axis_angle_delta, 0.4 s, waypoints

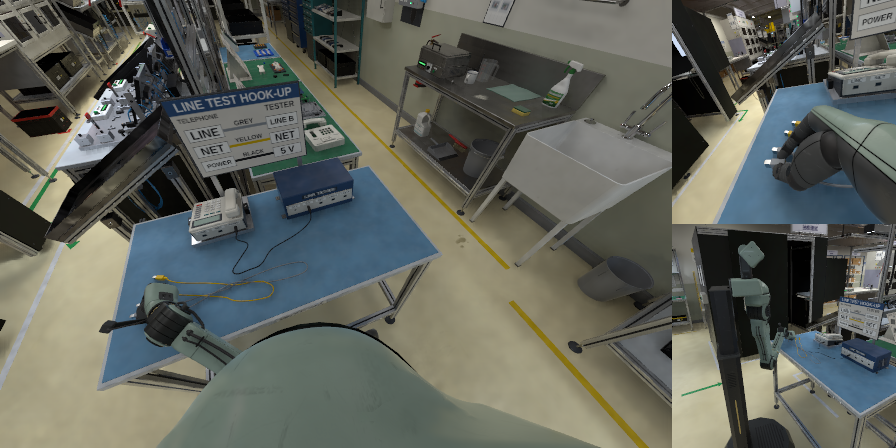R 439 503 37, -3 72 -69, 100 2 -2, 0, tips 19 43 148, 22 69 150, 8 53 77, -13 50 68. Base. Head -12 50. Camera 105 -15 716, 63 -13 -77, -20 -98 0

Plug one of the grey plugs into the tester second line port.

position: 2.5 -7.6 5.0; rotation: 0.49 0.67 -0.56 11.3; thumb: 0.2 1.6 -0.5; index: 0.2 -1.6 -0.6; middle: 0.0 0.1 -0.1; ring: 0.0 0.0 0.0
base: 0.0 0.0 0.0
